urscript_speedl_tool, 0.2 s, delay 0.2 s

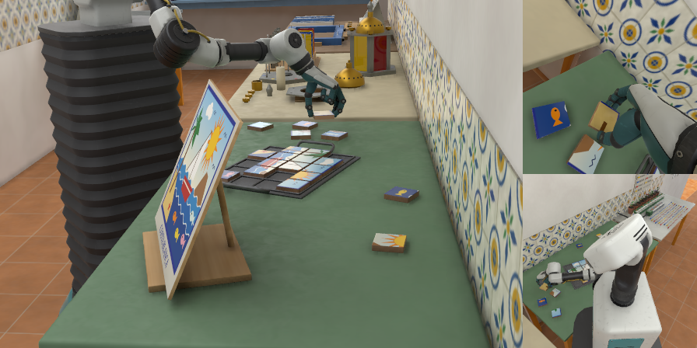R 155 475 2020, -3 100 -1, 99 3 11, 51, tips 15 13 125, 24 79 125, 6 79 125, -10 42 56, -22 42 51. Base. Camera 1341, -1 31 95, 100 4 0

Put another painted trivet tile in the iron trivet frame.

speedl(in_tool([-0.039, -0.076, 0.002, 0.03, -0.05, -0.96]), a=5)
rq_move(157)
set_thumb([0.000, 0.000, 0.000])
set_index([0.000, 0.000, 0.000])
set_middle([0.000, 0.000, 0.000])
set_ring([0.000, 0.000, 0.000])
set_little([0.000, 0.000, 0.000])
set_base([0.000, 0.000, 0.00])
